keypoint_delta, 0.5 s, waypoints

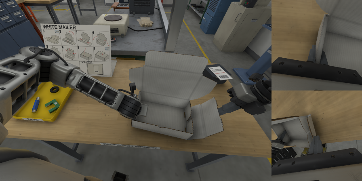R 323 371 221, -36 93 9, 90 37 -22, 0. L 5 477 297, 12 86 49, 97 0 -24, 9. Base. Head 16 49. Camera 1301, 0 75 66, 100 0 0

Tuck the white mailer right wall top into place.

R393475525495504500573516480 L500510499491500504509500500 B500500500
